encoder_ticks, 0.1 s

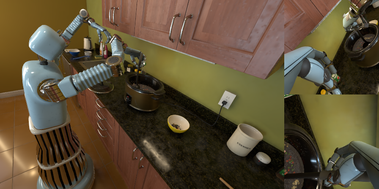R joints 111 37 -65 77 46 -111 35, 634 -104 322, -11 -63 -77, 99 -11 -5, 12, tips 16 74 126, 25 105 127, 7 99 126, -11 96 122, -28 100 106. L joints 99 82 -40 64 113 -96 -24, 529 312 419, 0 0 -100, -71 71 0, 46, tips 16 -58 127, 25 -120 127, 6 -121 127, -11 -121 123, -27 -124 106. Torso joints 372. Camera 25 -849 652, 58 63 -52, 78 -61 13
3306,2469,1306,2925,2576,785,2443,12,16,74,126,25,105,127,7,99,126,-11,96,122,-28,100,106,3175,2978,1598,2777,3336,961,1774,46,16,-58,127,25,-120,127,6,-121,127,-11,-121,123,-27,-124,106,372

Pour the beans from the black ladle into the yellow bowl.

3313,2512,1297,2941,2636,828,2486,0,19,87,122,23,90,122,7,98,125,-11,96,122,-28,100,106,3177,2978,1598,2776,3336,959,1775,46,16,-58,127,25,-120,127,6,-121,127,-11,-121,123,-27,-124,106,371
